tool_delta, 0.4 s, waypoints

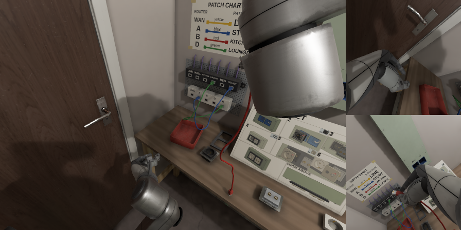R 188 126 371, -20 35 91, 98 1 21, 3, tips 16 34 134, 18 59 135, 7 49 68, -11 47 60. L -82 511 402, 40 37 84, 90 -34 -28, 12, tips 15 -30 135, 16 -70 136, 7 -47 80, -11 -44 71. Base. Head 19 37. Camera 1430, 0 60 80, 100 0 0

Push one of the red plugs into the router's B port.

R472491567501500500497t494518494i502484494m500500500r500499500 L499500500500500500499t500500500i500500500m500500500r500500500 B500500500
